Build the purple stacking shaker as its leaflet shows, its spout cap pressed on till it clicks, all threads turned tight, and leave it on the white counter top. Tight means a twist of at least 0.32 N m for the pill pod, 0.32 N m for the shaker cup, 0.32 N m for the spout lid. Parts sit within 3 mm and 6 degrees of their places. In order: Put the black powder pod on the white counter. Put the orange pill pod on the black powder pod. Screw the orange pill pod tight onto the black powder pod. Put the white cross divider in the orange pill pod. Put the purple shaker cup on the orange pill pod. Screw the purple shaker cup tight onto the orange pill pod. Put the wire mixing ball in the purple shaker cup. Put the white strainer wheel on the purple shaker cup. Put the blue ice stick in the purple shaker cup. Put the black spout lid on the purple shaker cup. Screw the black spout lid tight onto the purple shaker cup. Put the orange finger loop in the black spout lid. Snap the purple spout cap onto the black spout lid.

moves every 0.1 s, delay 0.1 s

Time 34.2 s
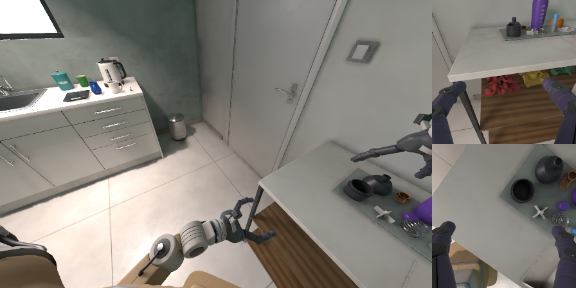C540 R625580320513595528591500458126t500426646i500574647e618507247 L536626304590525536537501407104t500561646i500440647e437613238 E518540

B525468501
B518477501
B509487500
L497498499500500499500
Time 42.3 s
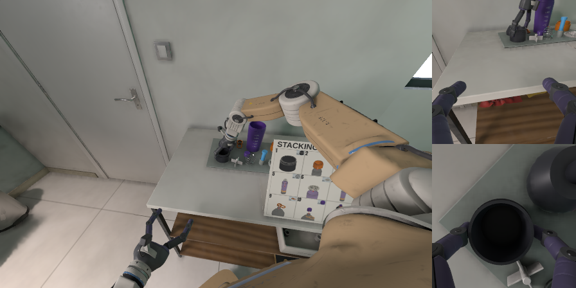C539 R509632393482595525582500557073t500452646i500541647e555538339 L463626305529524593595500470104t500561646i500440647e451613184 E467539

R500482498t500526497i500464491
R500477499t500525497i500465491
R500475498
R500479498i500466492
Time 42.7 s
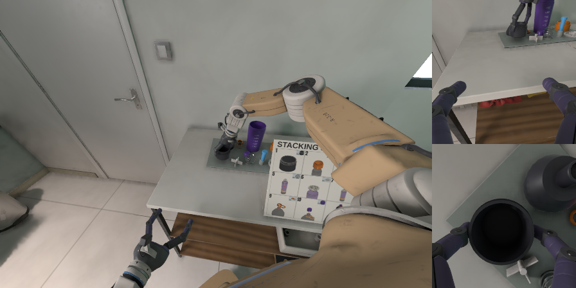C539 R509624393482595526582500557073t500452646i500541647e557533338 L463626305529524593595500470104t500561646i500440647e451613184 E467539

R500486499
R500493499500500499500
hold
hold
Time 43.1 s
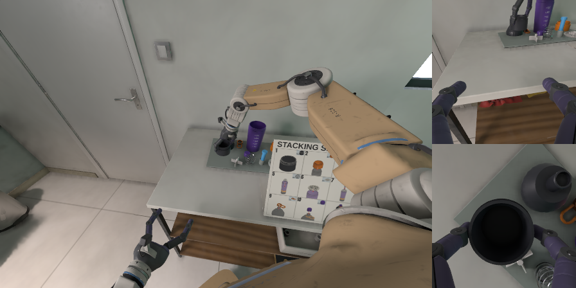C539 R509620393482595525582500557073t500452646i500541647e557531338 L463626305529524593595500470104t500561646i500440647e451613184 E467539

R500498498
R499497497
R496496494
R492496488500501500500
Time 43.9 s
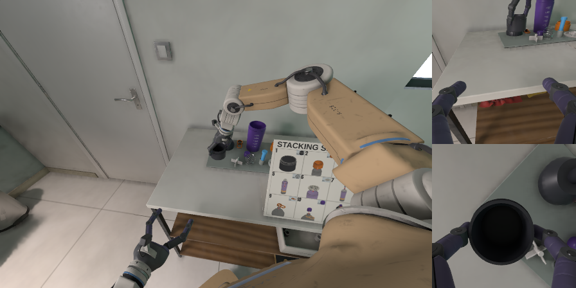C539 R500618380484595526584499555073t500452646i500541647e555529338 L463626305529524593595500470104t500561646i500440647e451613184 E467539

R475500457500503500500
R475503455499503500500
R476506454499503500500e474499497
R476507457500502500500
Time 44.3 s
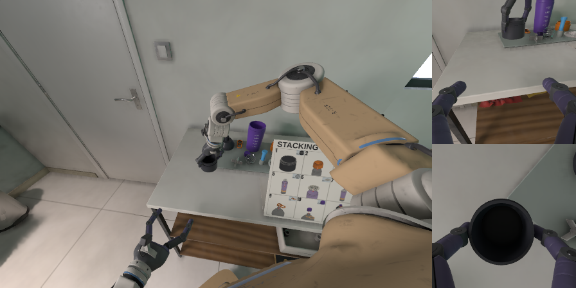C539 R489620361485595527586499550073t500452646i500541647e547528337 L463626305529524593595500470104t500561646i500440647e451613184 E467539

R476509459500502500500
R476512460499503500500
R479515468499503501500
R484516477
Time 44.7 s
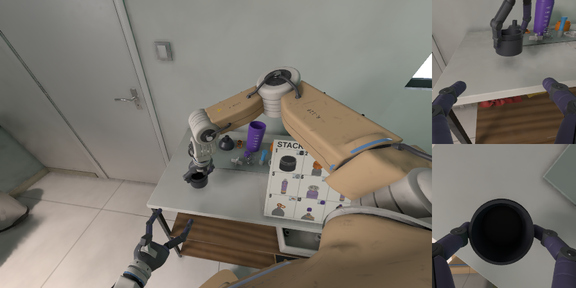C539 R479626345486595527588500547073t500452646i500541647e534532335 L463626305529524593595500470104t500561646i500440647e451613184 E467539

R490516486
R496515493500500500500
R500512497
R501508499
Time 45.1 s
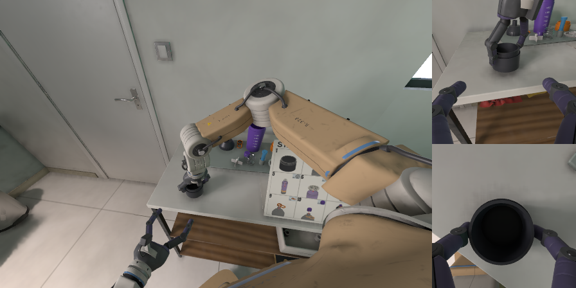C539 R476633341486595527589500546073t500452646i500541647e529537334 L463626305529524593595500470104t500561646i500440647e451613184 E467539

R500504499
R500501499
hold
hold
Rt500512500i500482498
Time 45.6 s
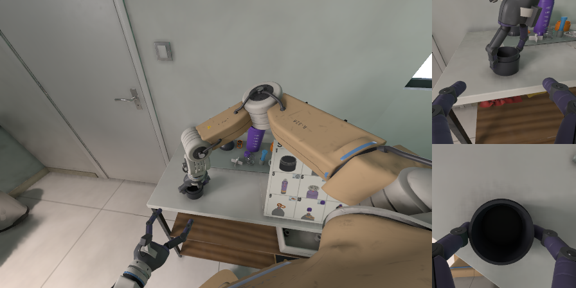C539 R476635341486595527589500546077t500450646i500544647e529538334 L463626305529524593595500470104t500561646i500440647e451613184 E467539

Rt500501500i500500501
Rt500498500i500502500
Rt500496500i500504500
R500500499t500490500i500512500
Ri500512500
Rt500498500i500508500
Ri500502499
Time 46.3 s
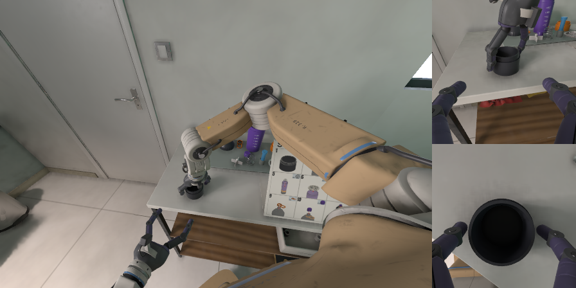C539 R476635341486595527589500546094t500444646i500555647e529538334 L463626305529524593595500470104t500561646i500440647e451613184 E467539

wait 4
R501498500
hold
R501499500
hold
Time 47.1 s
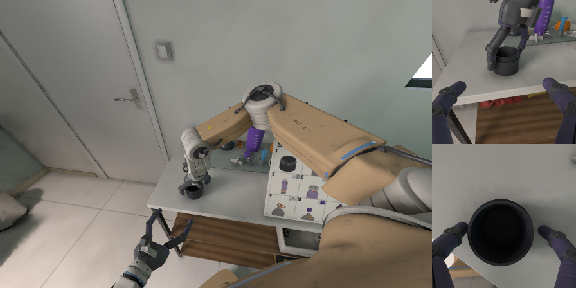C539 R476635342486595527589500546094t500444646i500555646e530538334 L463626305529524593595500470104t500561646i500440647e451613184 E467539

hold
hold
R500496499
R500493499
R501486499
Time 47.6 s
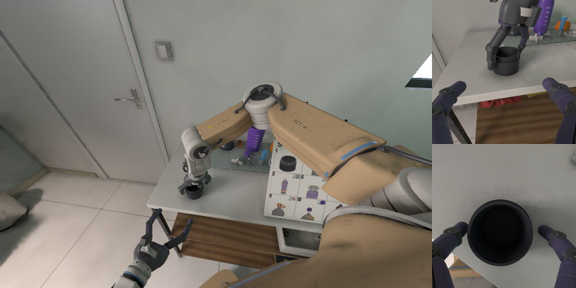C539 R476634342486595527589500546094t500444646i500555646e530537334 L463626305529524593595500470104t500561646i500440647e451613184 E467539

R502479500500501500500
R506473504500502500500
R512471509499504499500i500501500
R522474516499506498500
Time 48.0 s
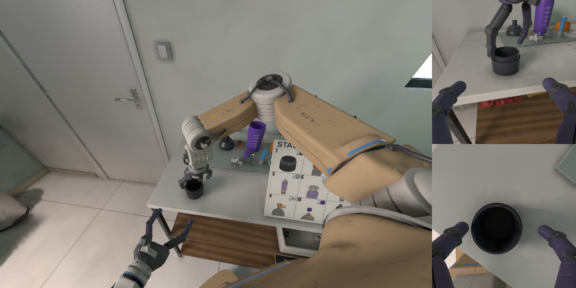C539 R479623344487595527590500543094t500444646i500555646e534531335 L463626305529524593595500470104t500561646i500440647e451613184 E467539

R531478522499507498500
R538483524498507498500i500501500
R542486524498507498500
R543488523499507498500
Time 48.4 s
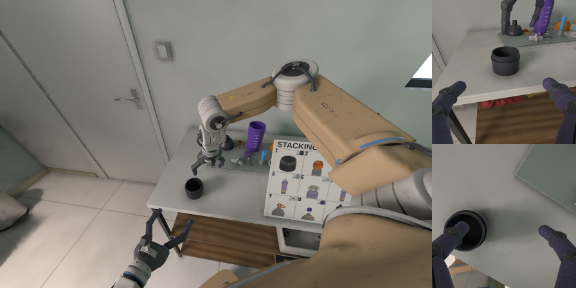C539 R495616354492596526594499534095t500444646i500556647e549526337 L463626305529524592595500470104t500561646i500440647e451613184 E467539

R544489522500507499500e536493500
R544490521500506499500
R545491521500506499500
R545492521500506498500
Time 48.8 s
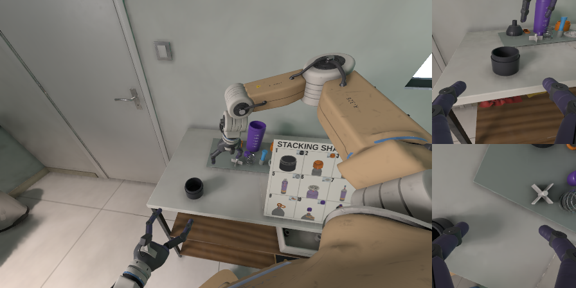C539 R515612364495596526597498524095t500444646i500556647e566524336 L463626305529524592595500470104t500561646i500440647e451613184 E467539

R545493520500506498500
R544494519500506499500
R544494519500506499500
R545494519500506499500
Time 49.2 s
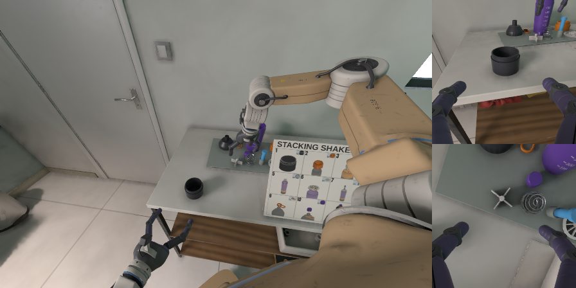C539 R535610373499597526599497516095t500444646i500556647e580525333 L463626305529524592595500470104t500561646i500440647e450613184 E467539

R545495519501506499500e524502491
R545496520501506499500e521501491
R545496520501505500500
R545497520501506499500
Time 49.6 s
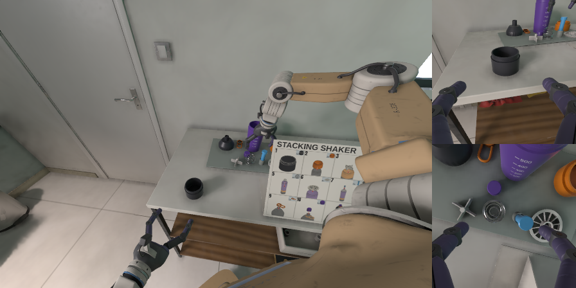C539 R555609383501597526600497507095t500444646i500556647e591527329 L463626305529524592595500470104t500561646i500440647e450613184 E467539

R543498520501506499500
R543499521501506499500
R542500521502507500500
R540501522502508500500
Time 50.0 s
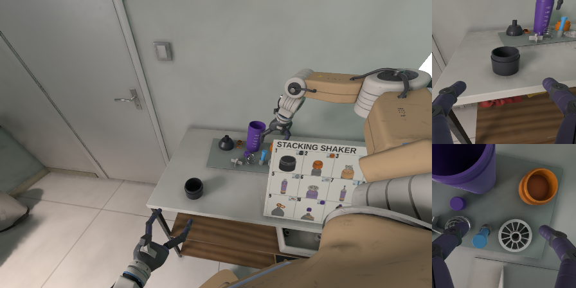C539 R574609392503596526600497498095t500444646i500556647e594529327 L463626305529524592595500470104t500561646i500440647e450613184 E467539

R539503523502509500500
R532506525503510500500
R525510527503511500500
R514514523503510500500
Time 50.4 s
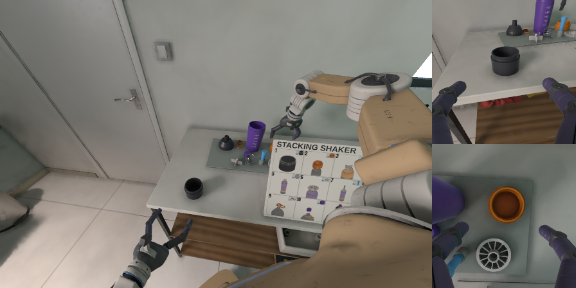C539 R589613404506596527598499483095t500444646i500556647e587533331 L462626305529524593595500470104t500561646i500440647e450613184 E467539

R505515518503508501500
R500512510502505501500
R498508503502503500500
hold
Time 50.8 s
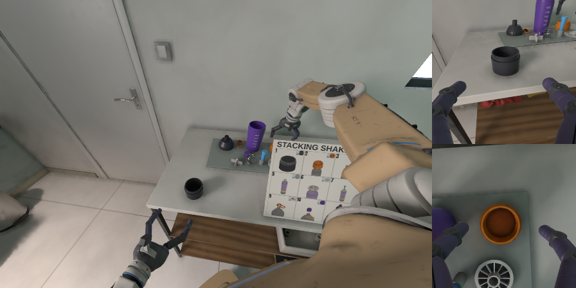C539 R591619409508595529597500474095t500444646i500556647e580539335 L463626305529524592595500470104t500561646i500440647e450613184 E467539

R499499498
hold
hold
R499498498
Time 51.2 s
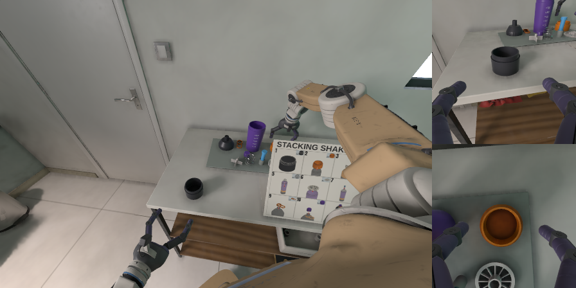C539 R591619410508595530597500474095t500444646i500556647e580539335 L463626305529524592595500470104t500561646i500440647e450613184 E467539

hold
R499500497
R498505497
R498512497
R498520497
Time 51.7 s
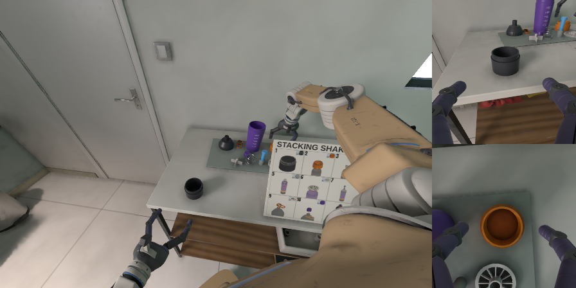C539 R590622409508595530597500474095t500444646i500556647e579540335 L463626305529524593595500470104t500561646i500440647e450613184 E467539

R498524498
R498523498
R499517498
R499509498
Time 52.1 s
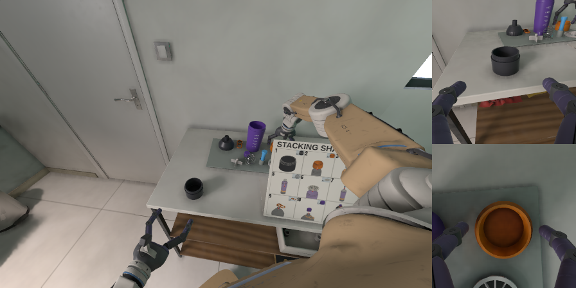C539 R590633409508595529597500474095t500444646i500556647e577547336 L463626305529524592595500470104t500561646i500440647e450613184 E467539

R500503497
hold
hold
hold
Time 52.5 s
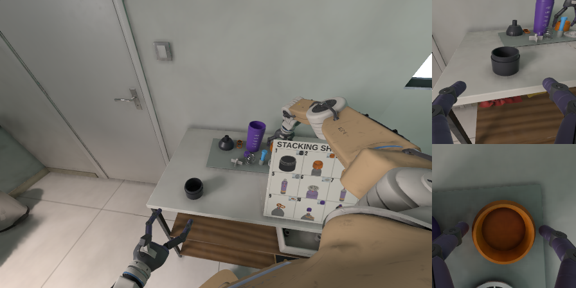C539 R590634409508595530597500474095t500444646i500556647e577548336 L463626305529524593595500470104t500561646i500440647e450613184 E467539

R499498498t500512500i500488500
hold
Ri500488500
Rt500495500i500499500
Rt500503500i500486499
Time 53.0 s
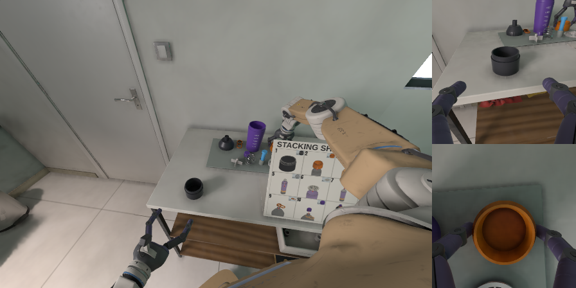C539 R590634409508595530597500474077t500453646i500547647e576548336 L463626305529524593595500470104t500561646i500440647e450613184 E467539

Rt500515499i500471496
Rt500525497i500461491
Ri500464492
R500496497t500531495i500460489
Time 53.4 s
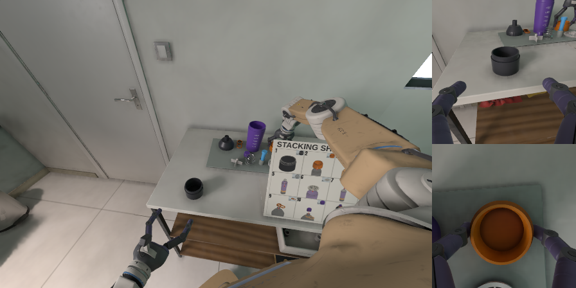C539 R590634409508595530597500474074t500451646i500542646e576548336 L463626305529524593595500470104t500561646i500440647e450613184 E467539

R500495497t500530495i500461489
R500491497t500528496i500461490
R499484497i500462490
R499478498
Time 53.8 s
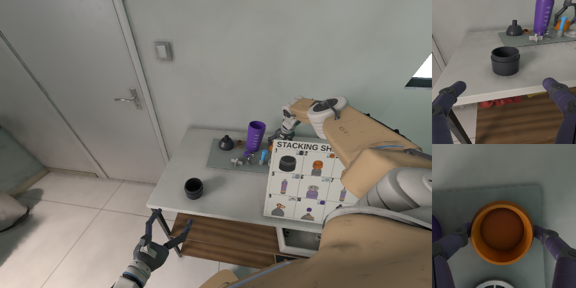C539 R590632409508595530597500474073t500452646i500542646e578546335 L463626305529524593595500470104t500561646i500440647e450613184 E467539

R499475497t500526496i500463491
R500477497
R500483497
R499489498i500464491
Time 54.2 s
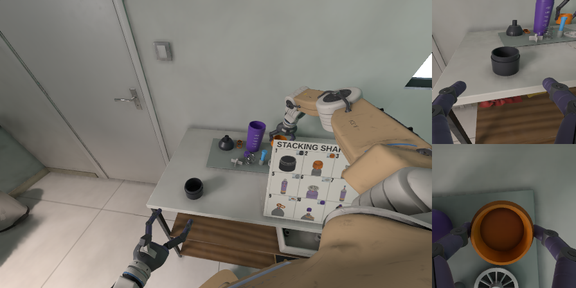C539 R590623409508595530597500474073t500452646i500542646e580540335 L463626305529524593595500470104t500561646i500440647e450613184 E467539

hold
R499497498
hold
hold
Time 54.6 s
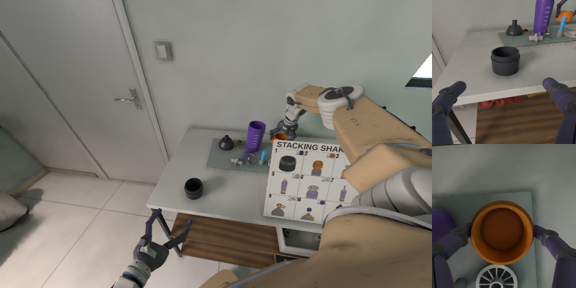C539 R590622409508595530597500474073t500452646i500542646e580540335 L463626305529524593595500470104t500561646i500440647e450613184 E467539

hold
hold
R498497496
hold
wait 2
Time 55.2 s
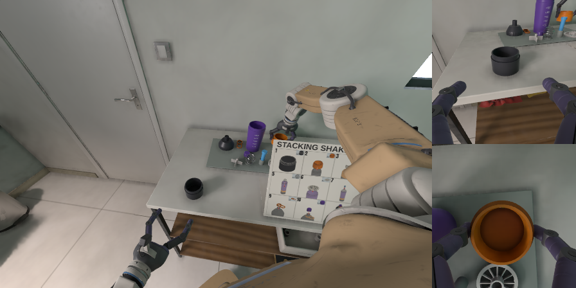C539 R589621409508595530597500474073t500452646i500542646e581539335 L463626305529524593595500470104t500561646i500440647e450613184 E467539

R498493493500499500500 L500500502500501500500
R495488487499497501500 L500501506500502500500
R490480478499494501500 L500503512500504500500
R485474470499491502500 L500506517500506500500
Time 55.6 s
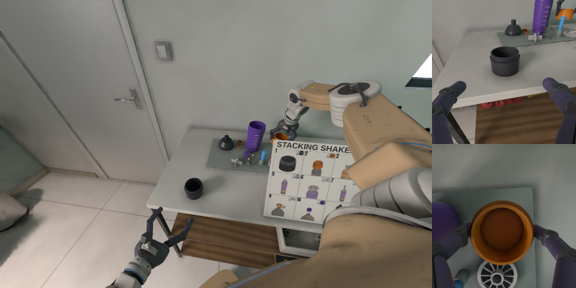C539 R587617404506595529598501479073t500452646i500542646e588535331 L463627308532524591594500467104t500561646i500440647e448614188 E467539

R479471466499488503500 L501507520500507500500
R475472466498487502500 L501507519500506500500
R470476468498487502500 L500505513500504500500
R465479469498486502500 L499502508500503500500
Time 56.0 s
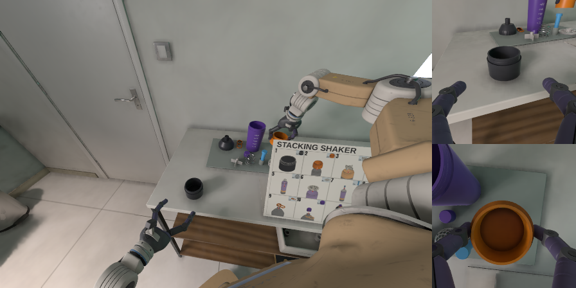C539 R576606391497596529600504497073t500452646i500542646e601531323 L463631317540524588591500459104t500561646i500440647e441614198 E467539

R462484471498486502500 L500500503
R459489474498486502500
R457493476499486502500
R455496478499486502500
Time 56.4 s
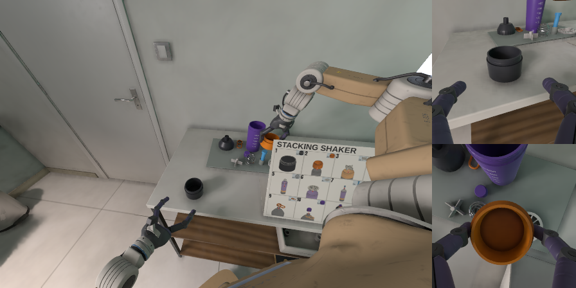C539 R558601380489596527598506518073t500452646i500542646e601530322 L464631318541524588590500457104t500561646i500440647e441614200 E467539

R454499479500487501500
R453502479500487501500
R453503479500487501500e478492512
R454505479500488500500
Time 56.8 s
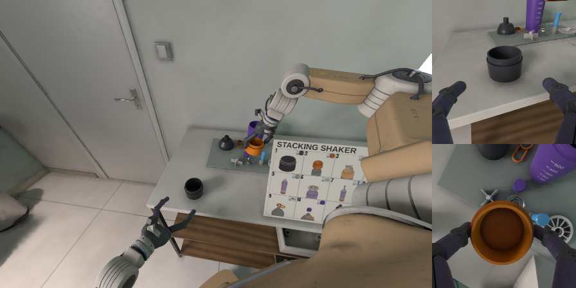C539 R538602371484596525593506537073t500452646i500542646e594527327 L464631318541524588591500458104t500561646i500440647e441614200 E467539

R455505479501489500500
R454506478501489501500
R455506477501489501500
R455507475501489500500
